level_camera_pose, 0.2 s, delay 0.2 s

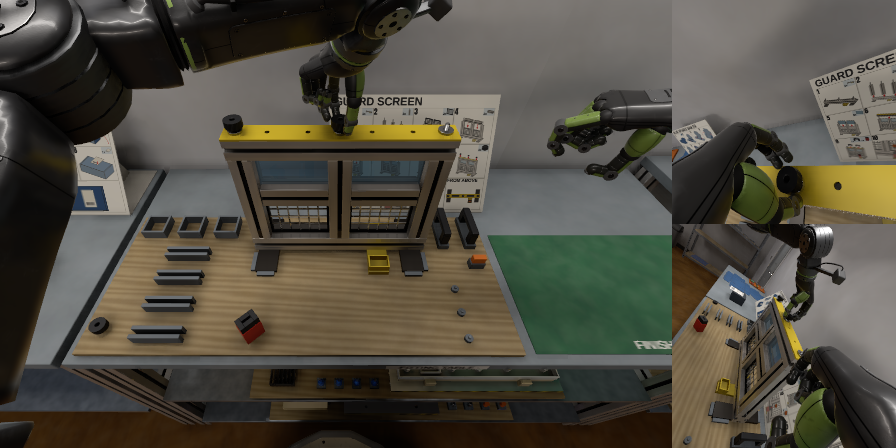R 338 283 362, -32 94 12, -88 -35 32, 25, tips 16 19 106, 17 75 108, 6 44 74, -10 40 66, -22 39 59. L 5 271 469, 0 100 1, 50 0 -87, 37, tips 15 -21 124, 24 -73 126, 6 -73 125, -10 -41 66, -21 -39 60. Base. Head 0 49. Camera 626, 0 75 66, 100 0 0
R585571340468594512412465532025t500500500i500500500m500500500r500500500l500500500 L501568367500600501550500413037t500500500i500500500m500500500r500500500l500500500 B500500500 E500500

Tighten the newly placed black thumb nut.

R584571340468594512412465532025m500500499 L502568367500600500593500464025t499498500i500507500m500507500
